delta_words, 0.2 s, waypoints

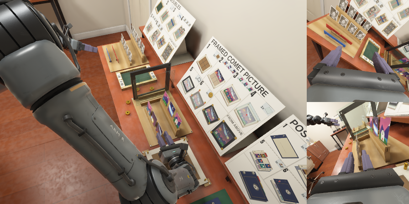R 36 747 401, -37 13 92, 92 22 33, 26. L -356 635 900, 76 53 37, 60 -34 -73, 94. Base. Camera 807, 0 78 62, 100 1 0

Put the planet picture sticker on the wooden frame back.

R left 2 down 2 away 3 tipaway 0 L right 0 B500500500
